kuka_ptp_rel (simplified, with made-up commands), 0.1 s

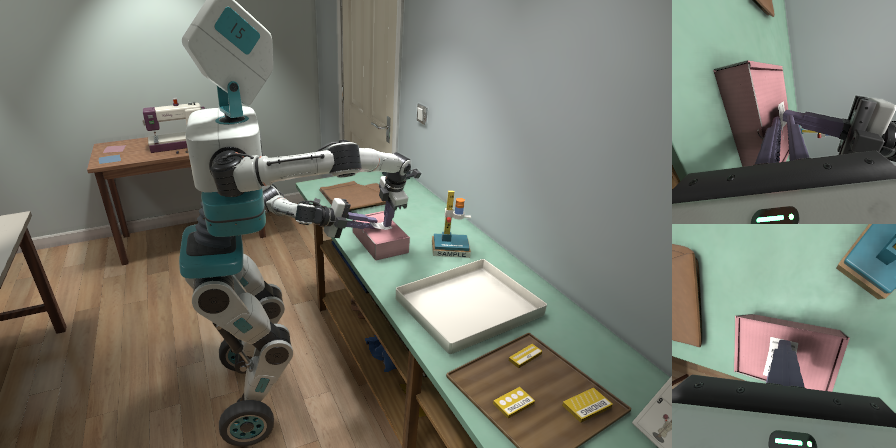R joints 99 14 -122 64 -53 60 29, 562 -58 80, -3 26 -97, 13 -96 -26, 0. L joints 20 -8 -67 91 -52 -85 161, 505 -61 88, 93 14 -34, 34 5 94, 12. Torso joints 324. Base. Camera 87 -1450 896, 18 85 -49, 98 -21 -2

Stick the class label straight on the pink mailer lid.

L: PTP_REL {A1 -0.29, A2 -0.06, A3 -0.22, A4 0.45, A5 -0.28, A6 -0.37, A7 -0.20}
